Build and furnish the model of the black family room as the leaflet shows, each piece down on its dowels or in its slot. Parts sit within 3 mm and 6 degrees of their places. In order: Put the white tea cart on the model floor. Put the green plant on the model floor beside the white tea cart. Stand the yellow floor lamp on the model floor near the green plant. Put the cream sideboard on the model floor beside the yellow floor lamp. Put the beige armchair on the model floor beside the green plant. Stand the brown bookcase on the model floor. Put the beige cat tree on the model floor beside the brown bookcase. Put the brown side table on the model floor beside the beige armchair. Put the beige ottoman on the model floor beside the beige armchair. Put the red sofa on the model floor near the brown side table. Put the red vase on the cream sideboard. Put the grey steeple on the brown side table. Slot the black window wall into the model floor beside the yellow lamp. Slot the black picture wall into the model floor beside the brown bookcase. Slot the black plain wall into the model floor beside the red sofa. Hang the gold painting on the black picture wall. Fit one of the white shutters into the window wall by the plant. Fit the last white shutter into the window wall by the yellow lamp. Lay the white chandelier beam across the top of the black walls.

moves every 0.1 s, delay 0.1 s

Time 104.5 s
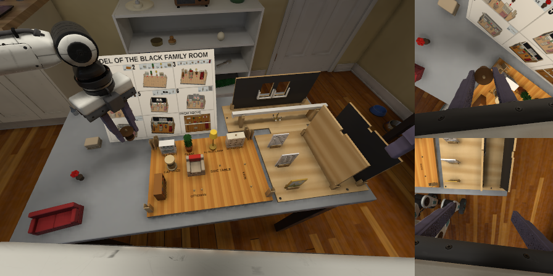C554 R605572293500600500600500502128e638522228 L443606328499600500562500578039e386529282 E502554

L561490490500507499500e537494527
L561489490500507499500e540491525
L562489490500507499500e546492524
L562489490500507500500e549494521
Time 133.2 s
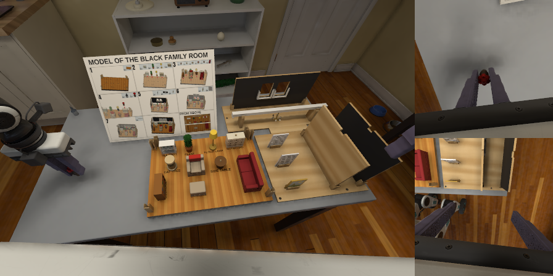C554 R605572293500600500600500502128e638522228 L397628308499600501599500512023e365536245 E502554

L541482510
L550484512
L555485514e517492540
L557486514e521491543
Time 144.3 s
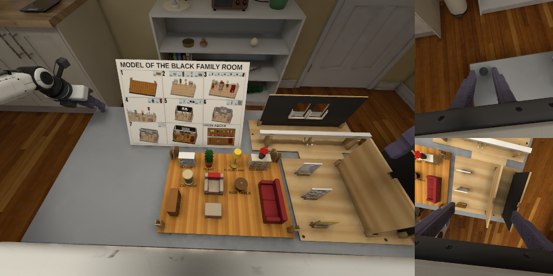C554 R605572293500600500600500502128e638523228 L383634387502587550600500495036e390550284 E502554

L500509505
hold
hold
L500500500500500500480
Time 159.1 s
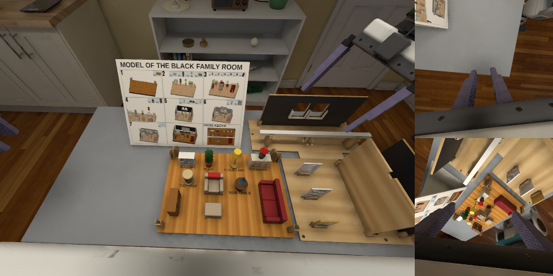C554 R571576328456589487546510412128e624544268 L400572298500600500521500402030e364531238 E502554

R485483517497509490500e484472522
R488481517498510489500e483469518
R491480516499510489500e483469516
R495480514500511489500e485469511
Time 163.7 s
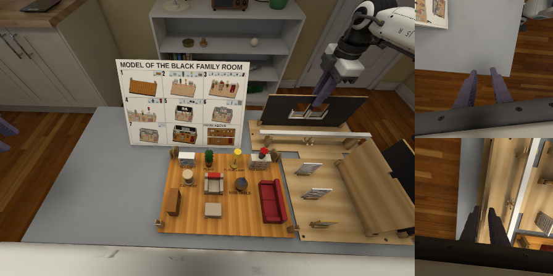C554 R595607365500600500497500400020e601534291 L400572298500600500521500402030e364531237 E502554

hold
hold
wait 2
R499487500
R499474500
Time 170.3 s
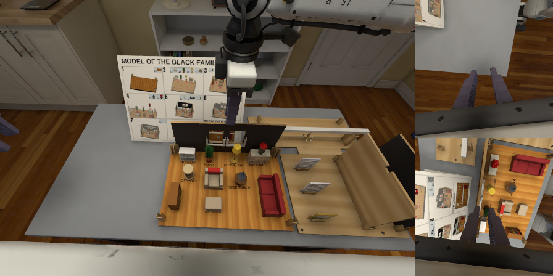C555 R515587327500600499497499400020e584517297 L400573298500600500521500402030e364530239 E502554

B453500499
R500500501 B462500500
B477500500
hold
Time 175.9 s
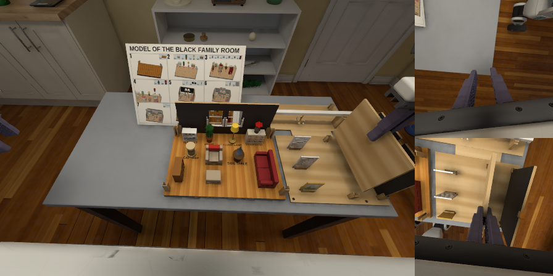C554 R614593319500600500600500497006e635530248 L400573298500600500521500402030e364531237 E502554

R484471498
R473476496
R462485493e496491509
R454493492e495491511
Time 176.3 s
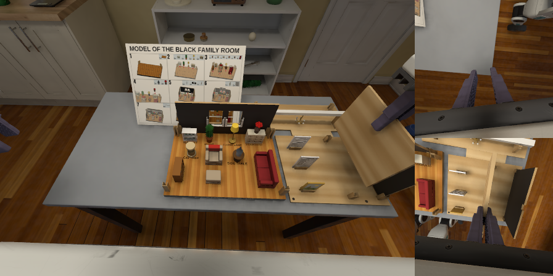C554 R605584318501600500600499497006e634528249 L400573298500600500521500402030e364531237 E502554

R449497491
R447499491
R446500491
R446500491
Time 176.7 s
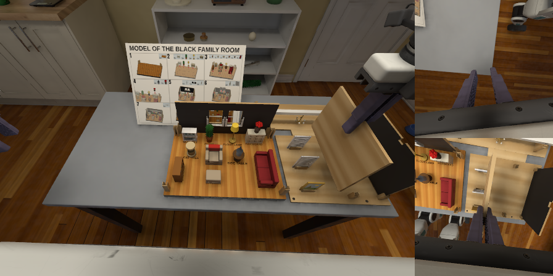C554 R583582314501600500600499497006e631525256 L400572298500600500521500402030e364531237 E502554

R446500491500500501500e483490527
R446500490
R447499490
R447500491
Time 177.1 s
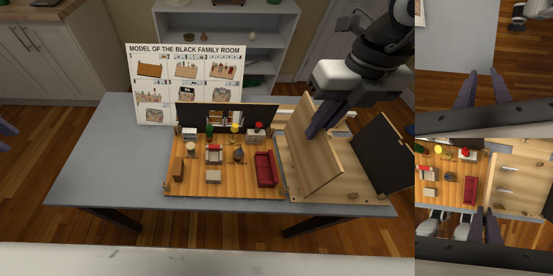C554 R559582310501600500600499497006e623521268 L400573298500600500521500402030e364531237 E502554

R447500491
R446499491e465489530
R446499492e460489529
R446500494e458492527
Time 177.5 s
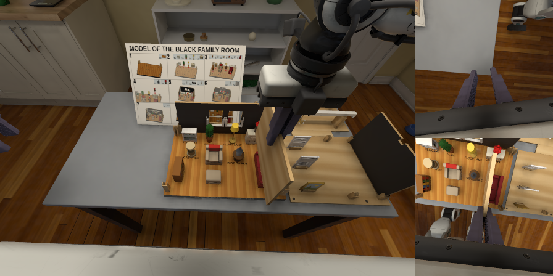C554 R535582306501600500600499497006e609517283 L400573298500600500521500402030e364531237 E502554

R446501496e455494525
R446501499e452496522
R446501504e452497518
R447501509
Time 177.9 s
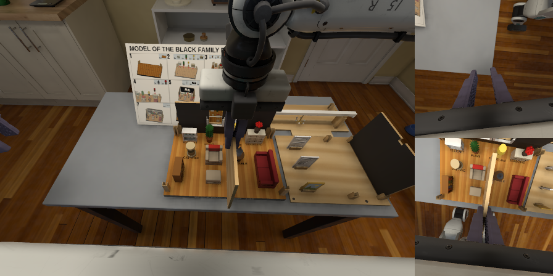C554 R511583304501600500600499497006e588514294 L400573298500600500521500402030e364530237 E502554

R449502516
R451503521
R453504526
R455505529
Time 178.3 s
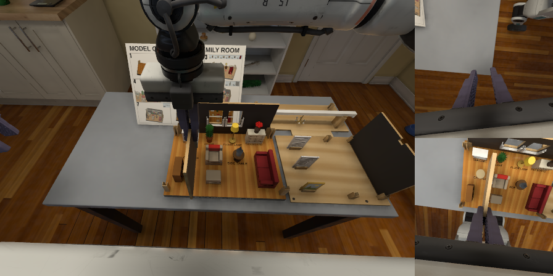C554 R486584313501600499600499497006e559516299 L400573298500600500521500402030e364531237 E502554

R460506529
R466509526
R478515518
R490519510
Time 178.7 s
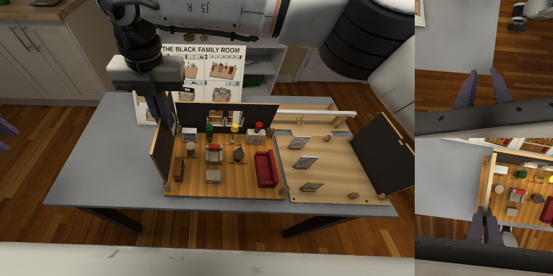C554 R471589322501600499600499497006e542521298 L400573298500600500521500402030e364531237 E502554

R497513505
R500504502
hold
hold
hold
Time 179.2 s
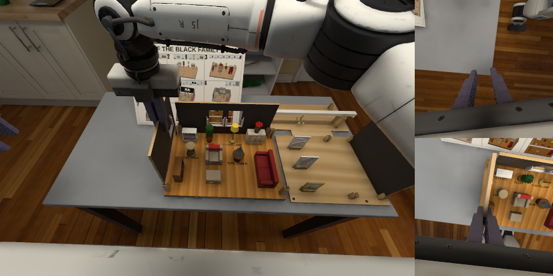C554 R470592324500600500600500497006e541523298 L400573298500600500521500402030e364531237 E502554

hold
hold
R500499501
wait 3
R501503500
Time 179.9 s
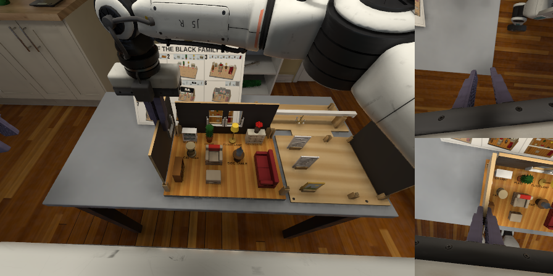C554 R470592324500600500600500497006e541523298 L400573298500600500521500402030e364531237 E502554

R501507500499500500500
R500510500
R499511500
R500513500
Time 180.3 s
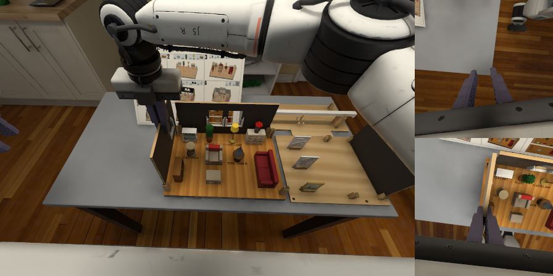C554 R470596324500600499600500497006e541524298 L400573298500600500521500402030e364531237 E502554

R500517500
R500519500
R500518500
R501514500
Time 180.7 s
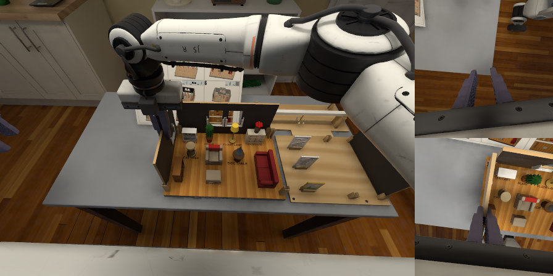C554 R470603324500600499600500497006e540528298 L400573298500600500521500402030e364531237 E502554

R500510500
R500505500
R500501500500500499500
hold
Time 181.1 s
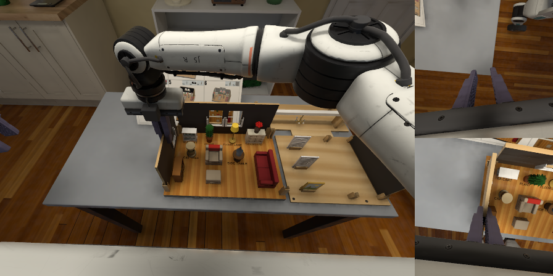C554 R470607324500600499600500497006e540530299 L400573298500600500521500402030e364531237 E502554

hold
R501501500500500500514
hold
hold
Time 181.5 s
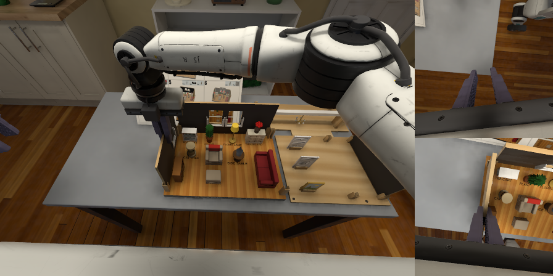C554 R470607324500600499600500497006e540530299 L400573298500600500521500402030e364531237 E502554

hold
hold
hold
R500497500
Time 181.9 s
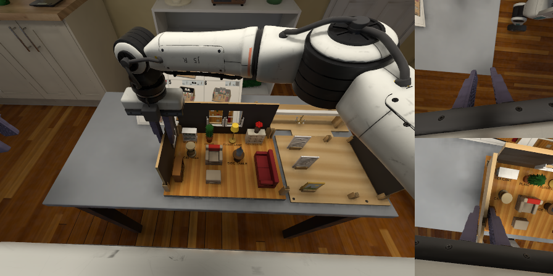C554 R470607324500600499600500497020e540531299 L400573298500600500521500402030e364531237 E502554

R500486500
R500474500
R500468500
R502468500499501500500
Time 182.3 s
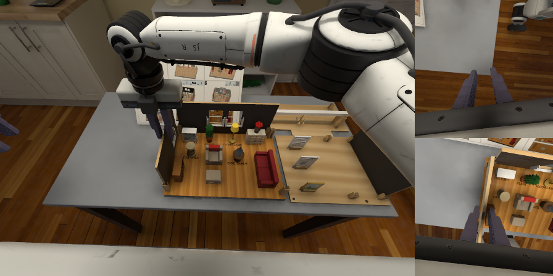C554 R470600324500600500600500497020e540527298 L400573298500600500521500402030e364531237 E502554

R513475500499505500500
R527484499500511500500
R540492499500516500500
R548497498500520500500e548490503
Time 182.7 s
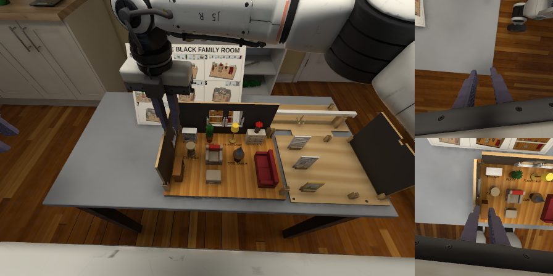C554 R479590324500600500599500486020e547521299 L400573298500600500521500402030e364531237 E502554

R555500498499525500500e555490499
R559500498499529500500
R561500498499531499500
R561501498499533499500
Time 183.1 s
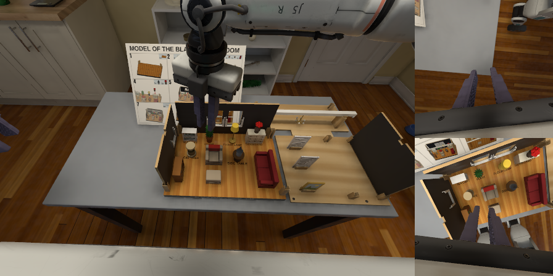C554 R506590323499600500583500444020e577517298 L400573298500600500521500402030e364531237 E502554

R558501498499534499500
R556500498499534500500
R555500498500533499500
R554500498500533499500e540497475
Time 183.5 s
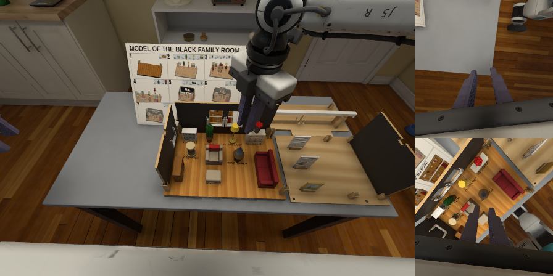C554 R528590322499600500549500413020e594517292 L400573298500600500521500402030e364531237 E502554

R553500498499534499500e536497474
R552500498499534500500
R551500499500533500500
R551500498500533499500
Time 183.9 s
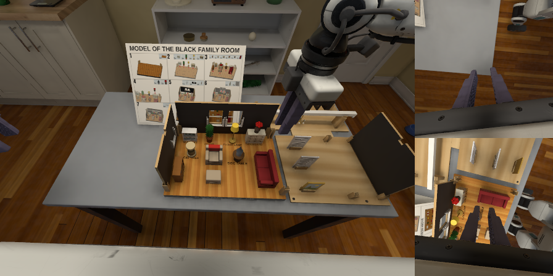C554 R552589322499600500500500400020e612516280 L400572298500600500521500402030e364531237 E502554

R552500498499533499500
R552500499499533499500
R553500499500533499500e520504471
R554500498500533499500e518504471
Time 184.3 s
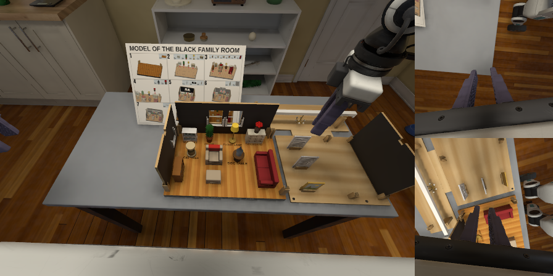C554 R575590321499600500451500413020e624519267 L400572298500600500521500402030e364531237 E502554

R555499498500533499500e516506472
R558500498500533499500
R560500498500532499500
R561500498500531500500
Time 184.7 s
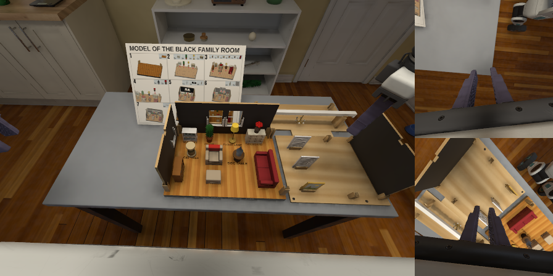C554 R600589320500600500414500448020e632522254 L400572298500600500521500402030e364531237 E502554

R560500498500529500500
R558501498499527499500
R552502499499522499500
R543504499500517499500
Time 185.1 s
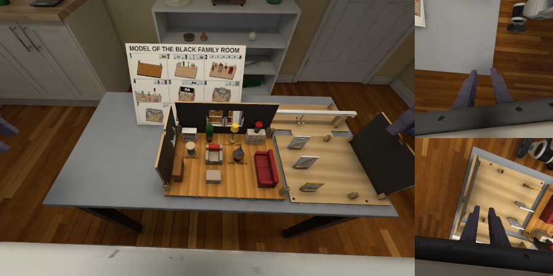C554 R628590320499600500400499493020e635526245 L400572298500600500521500402030e364531237 E502554

R528512499500510499500
R515518500500504499500
R506513501
R501505501501500499500
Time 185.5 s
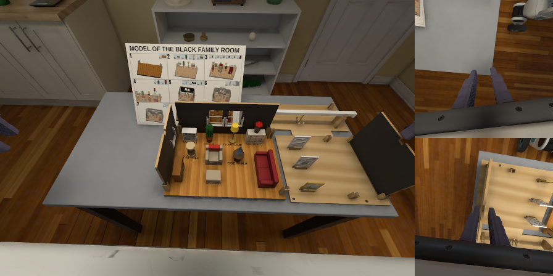C554 R637595319499600499400499503020e636528245 L400572298500600500521500402030e364531237 E502554

hold
hold
hold
hold
R500510499e500499500
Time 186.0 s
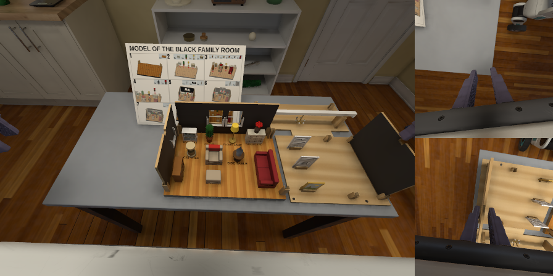C554 R637596319500600500400500503020e636528244 L400572298500600500521500402030e364531237 E502554

R500520498
R500525499
R500525499
R500521500
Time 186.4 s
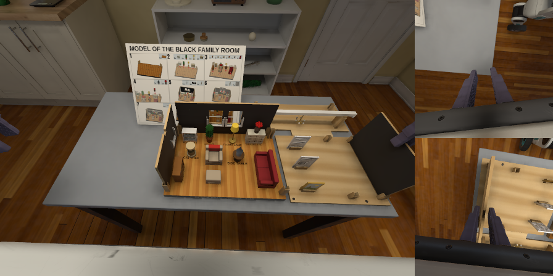C554 R637606319500600500400500503020e636529244 L400573298500600500521500402030e364531237 E502554

R500516500
R500509500
hold
hold
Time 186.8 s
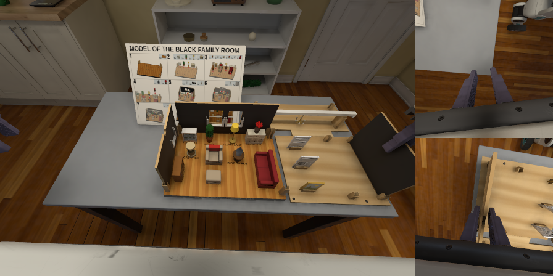C554 R637610319500600500400500503020e636530245 L400573298500600500521500402030e364531237 E502554

R500499500500500500480
hold
hold
hold
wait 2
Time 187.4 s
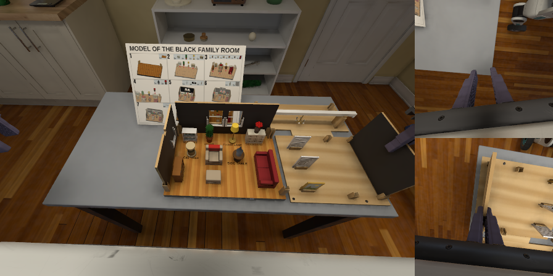C554 R637610319500600500400500503006e636530245 L400573298500600500521500402030e364531237 E502554

hold
hold
R500488500
R500475500
R500468500
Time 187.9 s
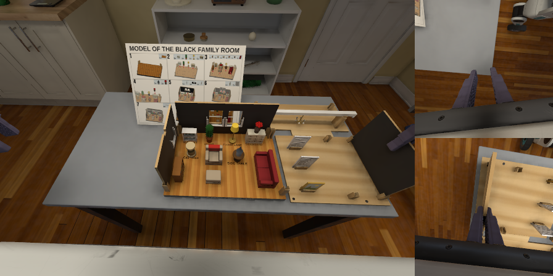C554 R637606319500600500400500503006e636530244 L400573298500600500521500402030e364531237 E502554

R499468500
R493471501
R486474501
R475480501e498491504
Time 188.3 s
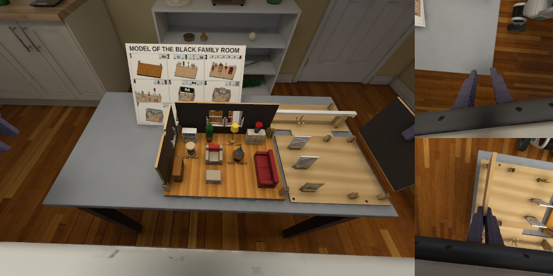C554 R634592319500600500400500503006e636527244 L400573298500600500521500402030e364531237 E502554

R465486501
R457492502
R452497502
R450499501
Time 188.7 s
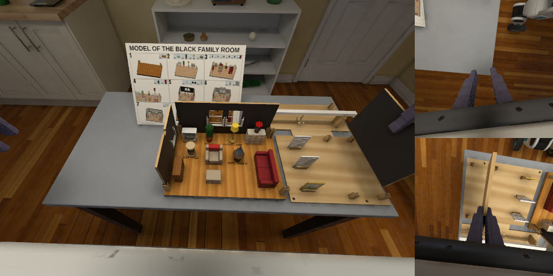C554 R619588320501600500400501503006e635525246 L400572298500600500521500402030e364531238 E502554

R449498502
R449498502
R449498502e489488522
R449498502
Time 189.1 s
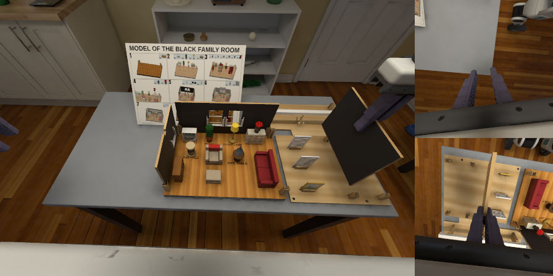C554 R596587320501600500400501503006e632522253 L400572298500600500521500402030e364531237 E502554

R450498502
R450498501
R451498502
R455501502
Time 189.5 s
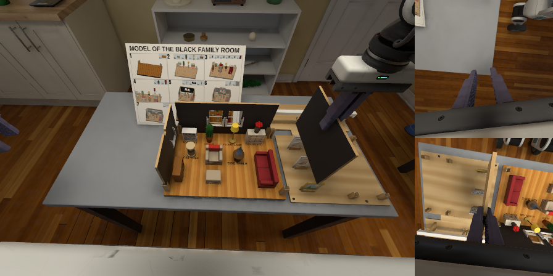C554 R574587321500600500400500503006e626518264 L400573298500600500521500402030e364531237 E502554

R461504501e480493523
R475511501e486496515
R488516500
R496512500
